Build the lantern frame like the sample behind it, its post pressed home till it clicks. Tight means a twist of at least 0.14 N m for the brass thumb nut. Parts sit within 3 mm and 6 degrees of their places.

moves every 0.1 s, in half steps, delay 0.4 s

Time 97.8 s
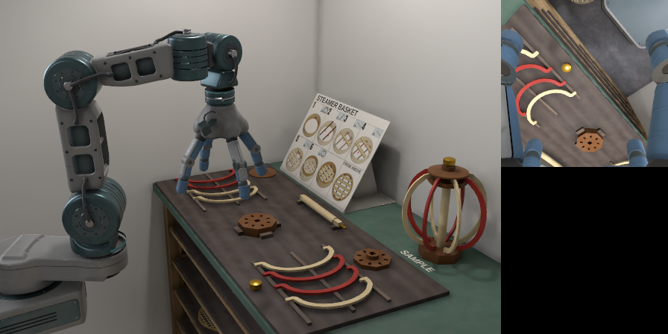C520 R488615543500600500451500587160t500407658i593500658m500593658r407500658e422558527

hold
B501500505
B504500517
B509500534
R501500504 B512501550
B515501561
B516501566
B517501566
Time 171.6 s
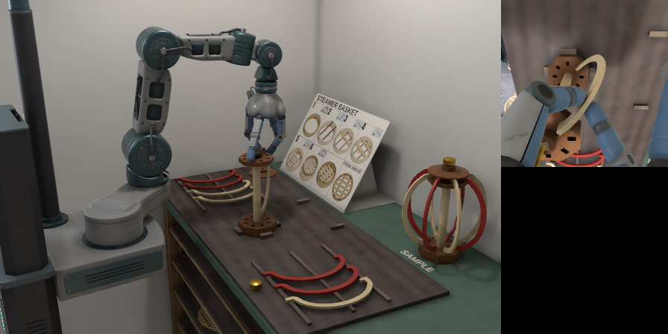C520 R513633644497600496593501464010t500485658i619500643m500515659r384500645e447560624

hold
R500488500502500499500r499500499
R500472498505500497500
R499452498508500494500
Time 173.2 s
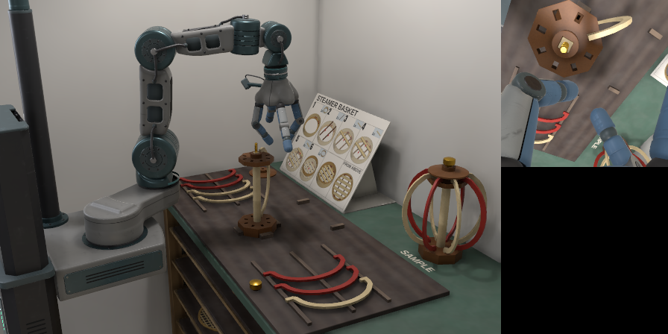C520 R522619621504600503597496522027t500477657i624500638m500523657r376500638e447558616

R545552394496410499500
R541568403496412501500
R539582411498414500500
R535594422498418500500
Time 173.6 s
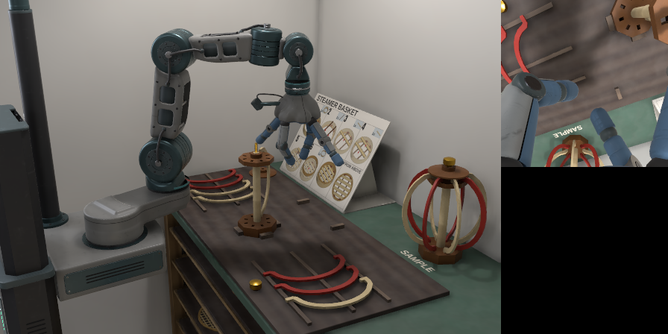C520 R533624596501600502563498577027t500477657i624500638m500523657r376500638e459559608

R530602431499422498500
R526600440499430498500
R522594448499440498500
R516586465499458498500
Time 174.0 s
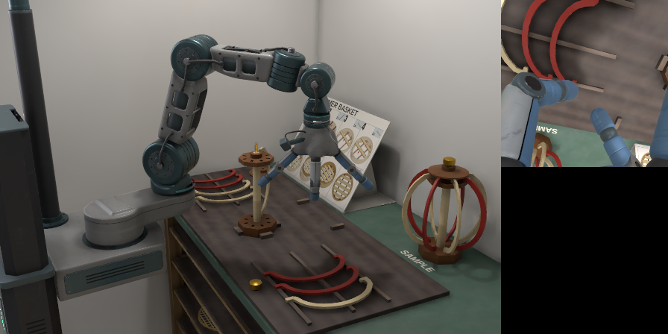C520 R541639575500600501504499600027t500477657i624500638m500523657r376500638e472562599

R508578483498476500500
R503558497
R502538500
R500520502499500498500
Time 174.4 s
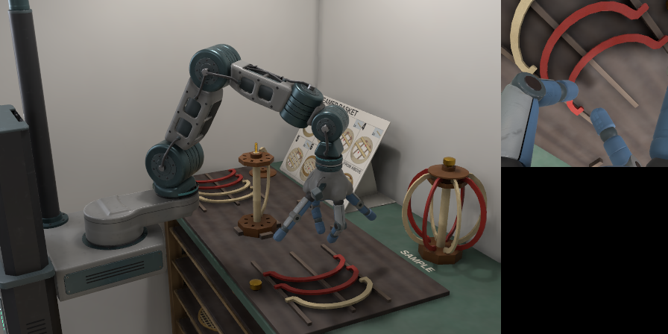C520 R546660562500600501457499590027t500477657i624500638m500523657r376500638e484566589

hold
hold
hold
R500512498500502500500
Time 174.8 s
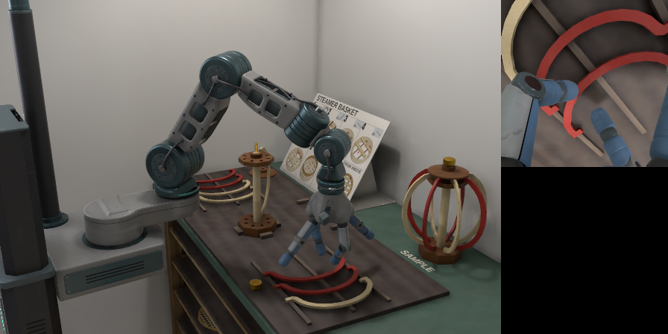C520 R547671561500600500450499587027t500477657i624500638m500523657r376500638e490569586

R499526496
R497538495
R497542495500502500500
R499538498
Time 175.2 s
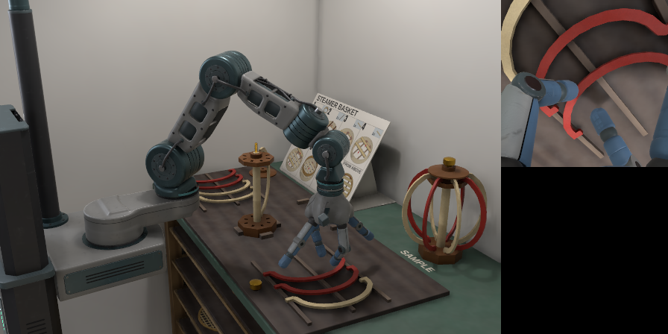C520 R547672561500600500451500587027t500477657i624500638m500523657r376500638e490569586

R500530500
R500516500
R500504500
hold
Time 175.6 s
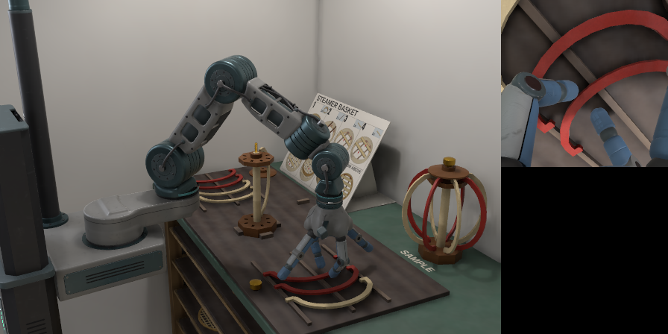C520 R546680560500600500452500588027t500477657i624500638m500523657r376500638e493572583

Rt500505500m500496500
hold
Rt500505500m500496500
Rt500505500m500496500
Rt500505500m500496500
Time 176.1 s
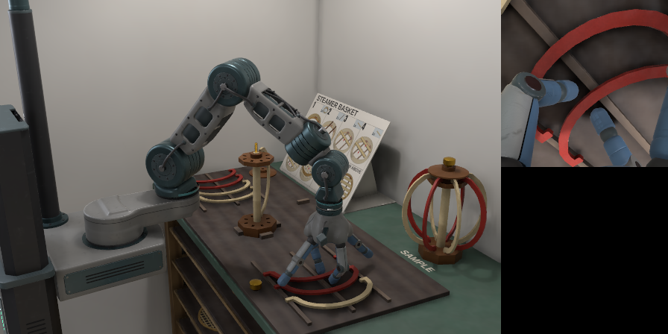C520 R546682560500600500452500588025t500478657i624500638m500522657r376500638e494573583

Rt500505500m500496500
Rt500505500m500495500
Rt500501499m500498499
Rt500503498i498500502m500495497r502500502
